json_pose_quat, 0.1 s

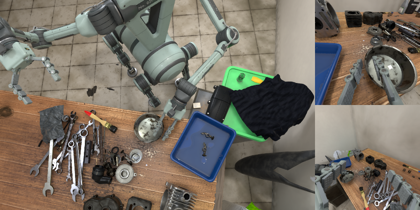R 297 -522 1095, 94 2 -34, -7 -97 -25, 116. L 564 -281 758, 28 -78 -56, -83 -48 27, 32. Camera 725 -317 1681, -29 11 -95, 57 82 -8
{"right": {"position": [0.297, -0.522, 1.095], "rotation": [0.084, -0.812, 0.099, -0.569], "gripper": 0.116}, "left": {"position": [0.564, -0.281, 0.758], "rotation": [0.331, 0.794, -0.385, 0.333], "gripper": 0.032}}

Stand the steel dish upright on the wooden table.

{"left": {"position": [0.564, -0.280, 0.760]}}
